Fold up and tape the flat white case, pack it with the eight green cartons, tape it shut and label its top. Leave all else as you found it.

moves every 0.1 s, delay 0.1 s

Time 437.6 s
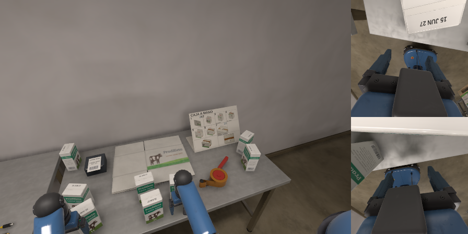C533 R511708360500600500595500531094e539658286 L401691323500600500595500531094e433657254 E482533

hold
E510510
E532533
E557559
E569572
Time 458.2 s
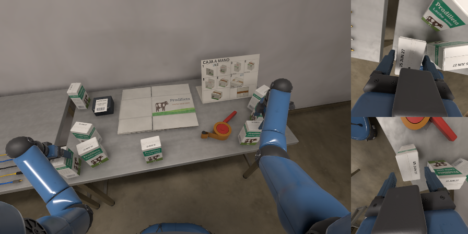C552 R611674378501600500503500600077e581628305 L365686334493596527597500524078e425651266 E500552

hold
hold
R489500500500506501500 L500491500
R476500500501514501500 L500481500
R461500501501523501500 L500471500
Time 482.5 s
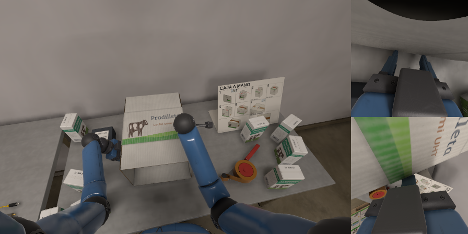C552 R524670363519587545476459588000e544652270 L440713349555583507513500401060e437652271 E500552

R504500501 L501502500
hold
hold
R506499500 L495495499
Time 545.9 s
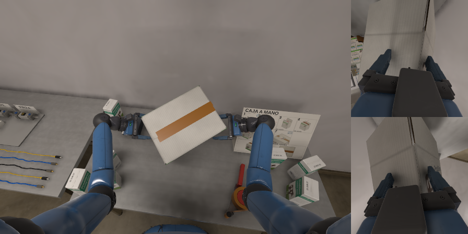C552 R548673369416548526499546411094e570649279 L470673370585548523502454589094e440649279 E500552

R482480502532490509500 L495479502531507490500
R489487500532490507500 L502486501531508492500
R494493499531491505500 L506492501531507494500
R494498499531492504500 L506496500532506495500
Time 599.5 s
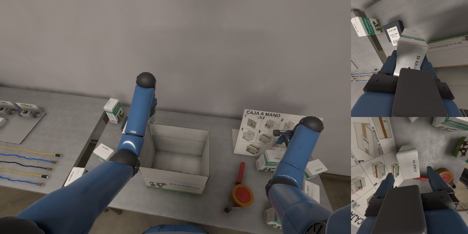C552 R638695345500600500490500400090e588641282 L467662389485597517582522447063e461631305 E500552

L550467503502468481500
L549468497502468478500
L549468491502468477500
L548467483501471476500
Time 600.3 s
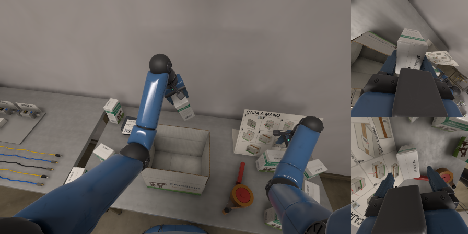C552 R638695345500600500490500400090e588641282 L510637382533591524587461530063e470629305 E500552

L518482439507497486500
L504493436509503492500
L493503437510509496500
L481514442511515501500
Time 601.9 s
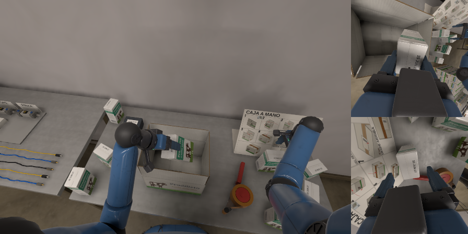C552 R638695345500600500490500400090e588641283 L499652330552582526585454475063e452656256 E500552

hold
L500497498
hold
hold
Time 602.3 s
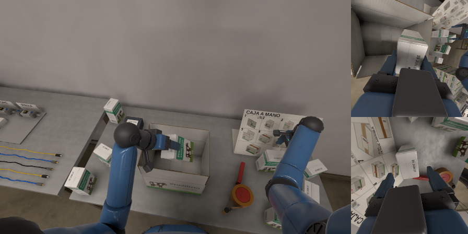C552 R638694345500600500490500400090e588642283 L498652330553581526585453475063e452656255 E500552

hold
R499507499 L501504505497500498500
R499515499 L505513511493501498500
R500525500 L512523516490501502500
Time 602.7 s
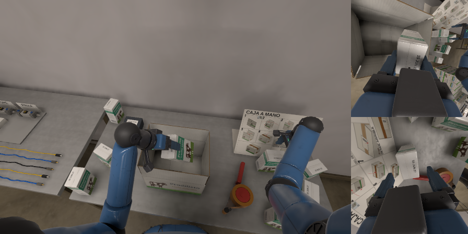C552 R638695345500600500490500400090e588642283 L499653331553581524584452476063e452656257 E500552

R501531501 L520529518489501507500
R501529501 L528530517491501511500
R501521500 L533529515493500514500
R501511499 L534529514495500515500
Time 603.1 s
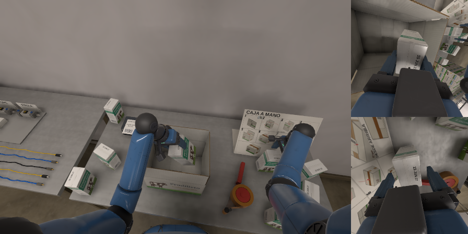C552 R638708345500600499490499400090e588641283 L507666338543590510590459482063e458653267 E500552

L532530513495500515500
L527533512496500512500
L523537512497500508500
L517540511499500504500
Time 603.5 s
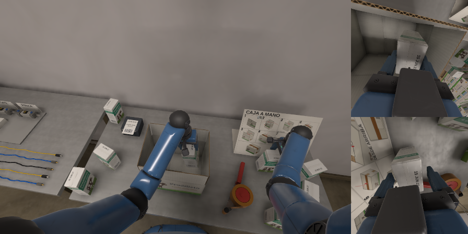C552 R638711345500600500490500400090e588641283 L521682344520598502597480484063e469648278 E500552

L513539509500500501500
L509534506
L506527504
L503518501
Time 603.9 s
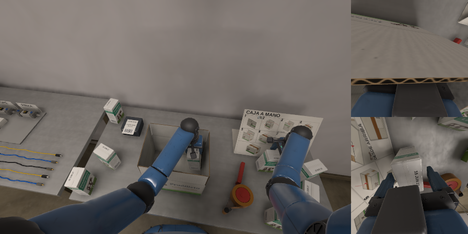C552 R638711345500600500490500400090e588641283 L527701349516599501598484485063e473645281 E500552

R500499499500500500460 L501512500499500501512
R499499499500500500460 L500504500
R499499499500500500460
L499500498500500500500
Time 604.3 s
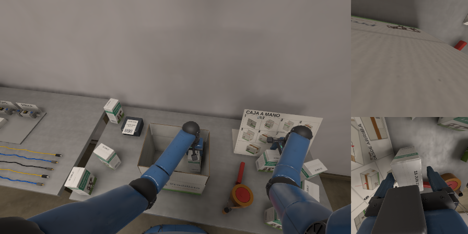C552 R638711345500600500490500400090e588641284 L528708350515599500598485485063e475643283 E500552

R500499500500500500460
R500500499500500500460
R500500499500500500490
R500500499500500500490
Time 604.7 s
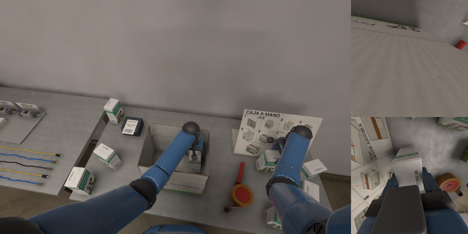C552 R638710345500600500490500400062e588641283 L529708350515599500598485485075e475644283 E500552

R500500499500500500490
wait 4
R499490499 L498492500
R497478500500499500500 L496483499
R489462507502498500500 L492470497
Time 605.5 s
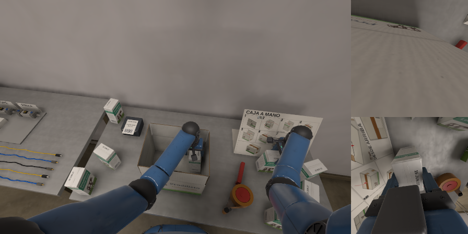C552 R637710344500600499490499400062e588641283 L528707349515599500598485485075e474644283 E500552

R475452512504497500500 L485461493
R458453517506494500500 L476455491501499500500
R447458521508492499500 L469454492503497499500
R443460523510491499500 L461454501507492499500
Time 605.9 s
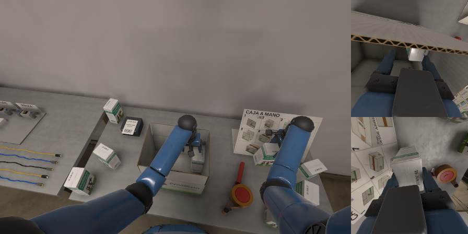C552 R627694349499600504496504400062e582644281 L522691347515599501598486485075e470646279 E500552

R445459523512490498500 L454456510510487499500
R446459524512488498500 L449459516513484500500
R444460523511487499500 L445462518514482500500
R442461523510488500500 L440469517512481500500
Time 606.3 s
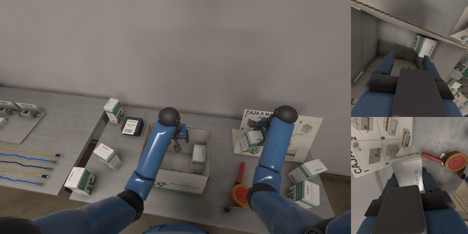C552 R604678359500598519511519402062e573648279 L503672351515597518599485500075e463650275 E500552

R439464522508489501500 L435477515509479500515
R437466521508489503500 L432488511506479499500
R436468520508490504500 L431498508502479499500
R436469518507492504500 L431509504497479498500
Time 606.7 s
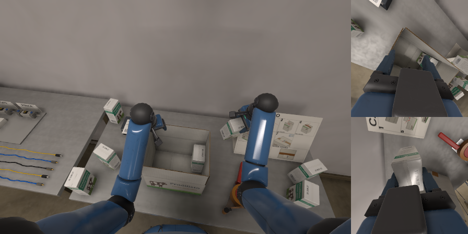C552 R578665369494595529527530409062e565647283 L476662357508593535595482527075e455652272 E500552

R436468517507493504500 L432518501494479498500
R436468515507494503500 L434525498492480498500
R437467513507495501500 L437529495490481498500
R437467510508495500500 L438533492489481498500
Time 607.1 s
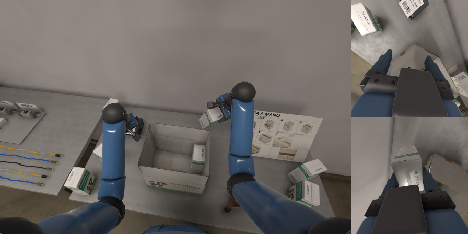C552 R550653376486592536535539415062e557644289 L447669358501596529581482556090e448652272 E500552

R437466506508495500500 L439535490488482498500
R437467500508494501500 L440535489488483498500
R437467494508493501500 L443534489489483499500
R440470484508492501500 L452529490491485499500
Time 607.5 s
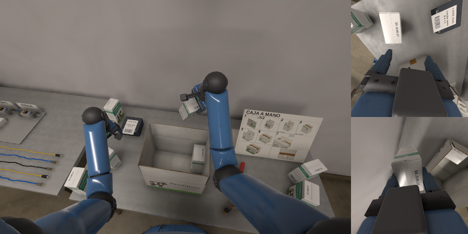C552 R522640379484589543542546422062e545640294 L421684355500599511562492578090e440651275 E500552

R443473474508490503500 L464522492493489499500
R451480462507486504500 L480511494496494500500
R461486451506482504500 L494502497
R479496444506479503500
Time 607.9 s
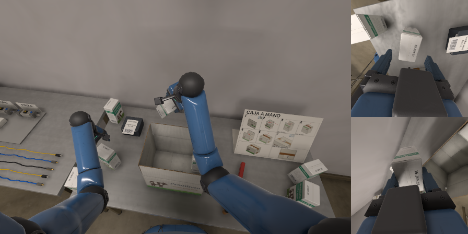C552 R498631369474584548552554434062e536640291 L406695352501600500548500588090e435648278 E500552

R496508442507477502500
R515521448505476499500
R529530458503476497500 L501499499
R537536471501475499500
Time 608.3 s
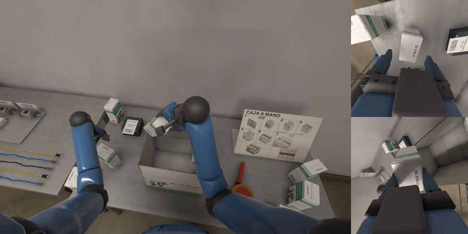C552 R494634346457580542570559459062e541649276 L405694352500600500548500588090e435648279 E500552

R539536481500474503500
R533529490499478506500
R523518495499484506500
R511507497500492504500
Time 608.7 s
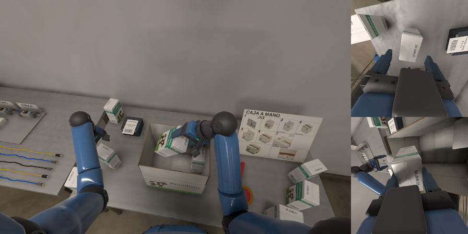C552 R508650337443579522579560487062e553654263 L405694352500600500548500588090e434649279 E500552

R503500498
R500497498501500502500
hold
hold
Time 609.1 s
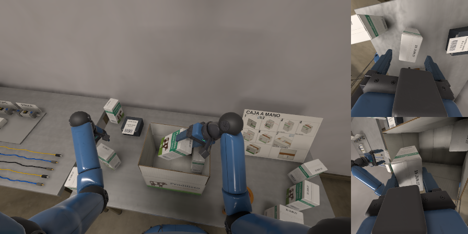C552 R511653336440578517578562492062e554655262 L405694352500600500548500588090e435649279 E500552

hold
hold
R495504503500501498500 L500506499
R488512507498501494500 L500515499
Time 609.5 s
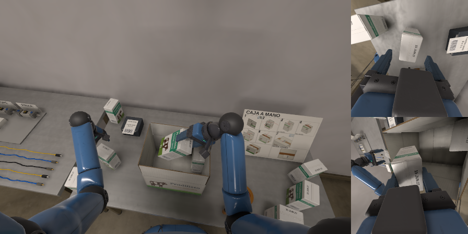C552 R511653336440578517578562492062e554655262 L405694352500600500548500588090e434649279 E500552

R479521511496501489500 L499524499
R473527514495501485500 L499530500
R470529516494500484500 L500529500
R469529517494500485500 L500523499
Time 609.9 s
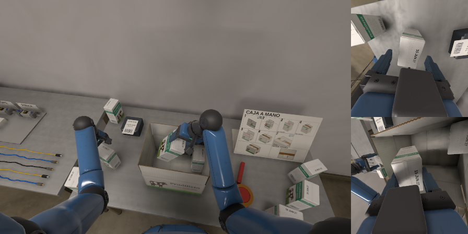C552 R503663341457589514588545487062e548653269 L405704352500600500548500588090e435649278 E500552

R472529518495500486500 L500512499
R475531517496500488500
R479535516496500491500
R484538515497500494500
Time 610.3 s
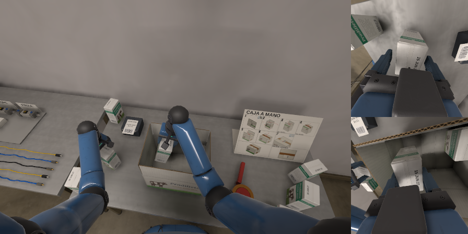C552 R491678349479598505596521485062e538647279 L405711352500600500548500588090e435649278 E500552

R489539513499500497500
R492538512
R495532509
R497526506
